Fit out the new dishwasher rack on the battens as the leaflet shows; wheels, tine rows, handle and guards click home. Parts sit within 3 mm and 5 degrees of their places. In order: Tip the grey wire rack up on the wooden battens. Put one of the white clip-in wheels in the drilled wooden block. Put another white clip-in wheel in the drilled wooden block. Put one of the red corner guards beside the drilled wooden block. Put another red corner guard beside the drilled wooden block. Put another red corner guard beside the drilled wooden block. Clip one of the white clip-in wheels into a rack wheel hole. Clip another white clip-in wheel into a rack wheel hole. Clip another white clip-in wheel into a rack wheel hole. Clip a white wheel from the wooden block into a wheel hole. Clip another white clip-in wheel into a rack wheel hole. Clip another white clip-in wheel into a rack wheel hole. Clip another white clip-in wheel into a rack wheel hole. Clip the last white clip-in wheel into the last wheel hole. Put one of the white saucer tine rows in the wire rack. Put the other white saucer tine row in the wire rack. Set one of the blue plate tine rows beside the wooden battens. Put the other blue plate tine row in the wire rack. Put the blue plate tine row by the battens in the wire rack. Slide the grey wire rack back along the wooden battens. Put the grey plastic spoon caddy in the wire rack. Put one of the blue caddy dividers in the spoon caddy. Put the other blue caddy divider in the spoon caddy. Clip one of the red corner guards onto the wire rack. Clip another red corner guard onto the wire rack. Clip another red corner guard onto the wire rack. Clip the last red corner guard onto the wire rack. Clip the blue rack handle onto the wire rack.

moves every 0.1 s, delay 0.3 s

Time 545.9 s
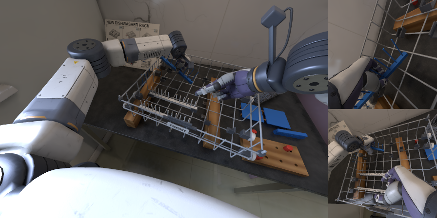C551 R530563318418557508543550575027t516518625i515576626m507543574r490540566l479539560e630553264 L522599401473593525422494437007t517464623i518440625m503444625r487448621l472446610e442547337

L500494499499501500500
L501494498499500499500
L501495498498500498500t496465482i497522490m502510495
L501496498497501497500
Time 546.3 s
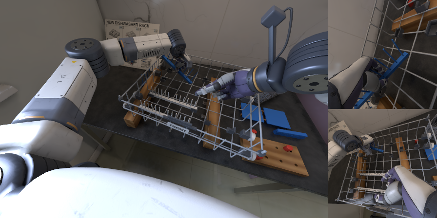C551 R530563318418557508543550575027t516518625i515576626m507543574r490540566l479539560e630553264 L521597401473593527419493442007t516464624i520440626m503444625r487448621l472446610e441546337

L501497498496501496500
L502497496496501495500t494464481i492520491m500509496r501502499
L502498497496501495500e497500500
L501500499496501496500
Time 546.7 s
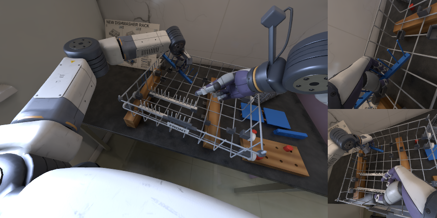C551 R530563318418557508543550575027t516518625i515576626m507543574r490540566l479539560e630553264 L522595400476594524419494441008t518466624i528441626m505445625r487449621l472446610e441546337

Lt499464482i500522490m501511494r501505498
hold
hold
Lt498463481i494519491m500509495
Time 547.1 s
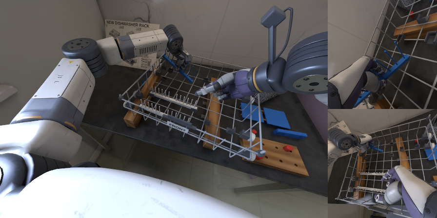C551 R530563318418557508543550575027t516518625i515576626m507543574r490540566l479539560e630553264 L523595399482597519418496442008t512465624i517441625m504444626r488446622l472446610e439546337

Lt499462481i492516493m500508496
hold
Lt500464483
L501499499499499500500t500470487i499516493m500508496
